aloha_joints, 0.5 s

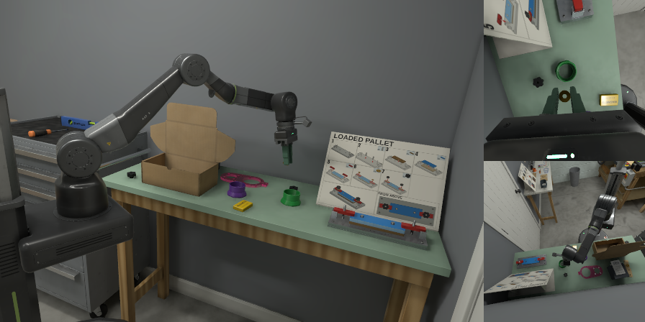R joints 13 60 40 -11 77 -118, 730 -263 1019, 2 -20 -98, -95 -30 5, 22. Torso joints 499. Base. Camera -220 -994 1382, 66 69 -30, 73 -68 7
[0.226, 1.047, 0.696, -0.198, 1.339, -2.065, 0.20, 0.499, 0.000, 0.000, 0.000]

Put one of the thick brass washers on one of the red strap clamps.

[0.398, 1.156, 0.583, -0.226, 1.132, -2.362, 0.18, 0.499, 0.000, 0.000, 0.000]
